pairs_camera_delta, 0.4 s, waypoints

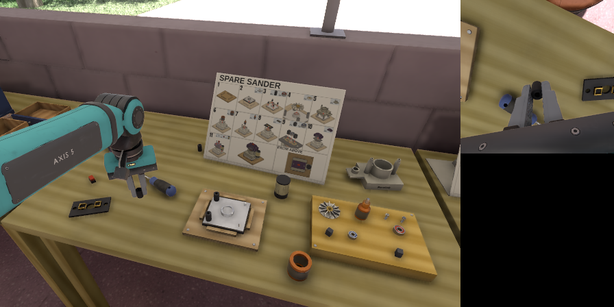R -238 97 695, -2 80 60, -93 20 -29, 15. Camera 1434, 1 -80 -60

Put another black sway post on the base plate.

position x=+170 y=+17 z=-30 rotation rx=-0.2 ry=+0.3 rz=-0.5 grip=-15
